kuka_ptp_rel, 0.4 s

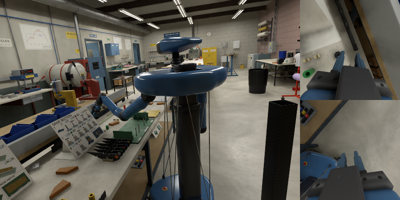R joints 31 -2 120 17 -106 -50, 423 -350 681, 31 15 -94, 43 -90 0, 26. L joints 37 49 77 -35 -107 68, 505 692 902, -15 58 -80, 87 47 17, 34. Torso joints 474. Base. Camera -1193 509 1434, 94 -22 -25, -25 -96 -9

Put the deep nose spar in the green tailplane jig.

L: PTP_REL {A1 3.20, A2 7.00, A3 -14.76, A4 -2.44, A5 4.68, A6 15.43}
